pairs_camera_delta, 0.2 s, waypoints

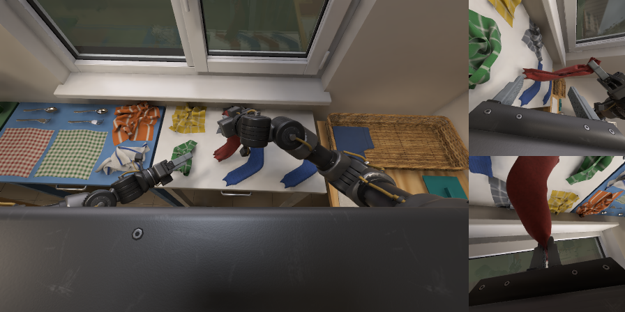R -24 -133 658, -37 -33 87, -88 43 -21, 5. L -182 14 707, 73 -43 53, 45 -28 -85, 89. Base. Head 0 64. Camera 1604, 0 -44 -90

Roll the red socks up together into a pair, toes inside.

R: position x=+3 y=-5 z=-16 rotation rx=+1.9 ry=-2.1 rz=-1.5 grip=-1 | L: position x=+2 y=-1 z=+0 rotation rx=+8.0 ry=-2.6 rz=+3.3 | base forward=+0 left=+0 turn_left=+0.0
